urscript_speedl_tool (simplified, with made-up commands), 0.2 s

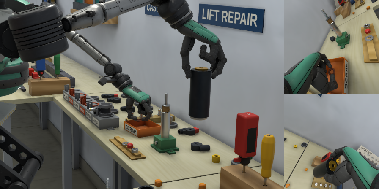R 149 210 1120, 2 100 -1, 98 -1 18, 44, tips 15 17 124, 24 76 125, 7 77 125, -10 43 56, -22 41 51. L 4 494 1636, 12 99 -5, -86 13 50, 11, tips 17 -28 106, 18 -64 108, 6 -44 66, -10 -42 58, -21 -41 53. Camera 535, 0 23 97, 100 -2 0

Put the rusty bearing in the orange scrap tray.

right: speedl(in_tool([0.000, 0.000, 0.000, 0.00, 0.00, 0.00]), a=5)
right: rq_move(177)
right: set_thumb([0.000, 0.000, 0.000])
right: set_index([0.000, 0.000, 0.000])
right: set_middle([0.000, 0.000, 0.000])
right: set_ring([0.000, 0.000, 0.000])
right: set_little([0.000, 0.000, 0.000])
left: speedl(in_tool([-0.002, -0.002, 0.004, 0.00, 0.00, 0.00]), a=5)
left: rq_move(234)
left: set_thumb([0.000, 0.000, 0.000])
left: set_index([0.000, 0.000, 0.000])
left: set_middle([0.000, 0.000, 0.000])
left: set_ring([0.000, 0.000, 0.000])
left: set_little([0.000, 0.000, 0.000])
